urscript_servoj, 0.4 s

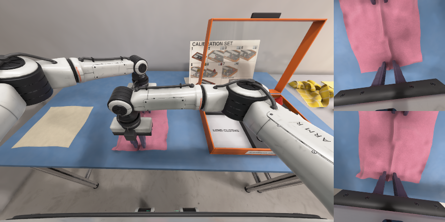R joints 82 -7 -93 84 82 -88 92, 365 116 13, 0 0 -100, -2 -100 0, 24. L joints 93 16 -108 65 100 -76 -134, 567 112 13, 0 0 -100, 2 100 0, 24. Torso joints 344. Base. Head 0 48. Camera 149 0 472, 67 0 -74, 0 -100 0
servoj([1.4359, -0.1187, -1.6145, 1.4719, 1.4391, -1.5275, 1.6128]) # right
rq_move(208) # right
servoj([1.6278, 0.2872, -1.8806, 1.1286, 1.7524, -1.3327, -2.3468]) # left
rq_move(208) # left
set_torso([0.344])
set_base([0.000, 0.000, 0.0000])
set_head([-0.0014, 0.8364])

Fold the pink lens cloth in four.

servoj([1.4346, -0.1186, -1.6155, 1.4719, 1.4381, -1.5269, 1.6130]) # right
rq_move(218) # right
servoj([1.6268, 0.2882, -1.8812, 1.1315, 1.7502, -1.3298, -2.3446]) # left
rq_move(218) # left
set_base([0.000, 0.000, 0.0004])
